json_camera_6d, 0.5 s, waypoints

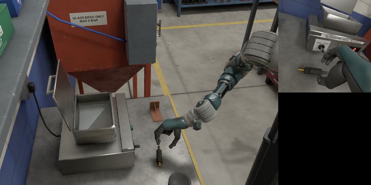R 110 215 1147, -26 88 39, -93 -33 14, 38, tips 15 21 124, 24 73 125, 6 74 125, -10 40 66, -21 39 59. Camera 959, -1 -78 -62
{"arm": {"position": [0.110, 0.215, 1.147], "rotation": [-0.255, 0.332, -0.908, -0.932, -0.334, 0.139], "gripper": 0.038, "thumb": [0.015, 0.021, 0.124], "index": [0.024, 0.073, 0.125], "middle": [0.006, 0.074, 0.125], "ring": [-0.010, 0.040, 0.066], "little": [-0.021, 0.039, 0.059]}}

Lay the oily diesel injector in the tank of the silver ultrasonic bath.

{"arm": {"position": [0.088, 0.254, 1.164], "rotation": [-0.004, 0.252, -0.968, -0.996, -0.091, -0.020], "gripper": 0.037, "thumb": [0.015, 0.021, 0.124], "index": [0.024, 0.072, 0.125], "middle": [0.006, 0.073, 0.125], "ring": [-0.010, 0.040, 0.066], "little": [-0.021, 0.039, 0.060]}}
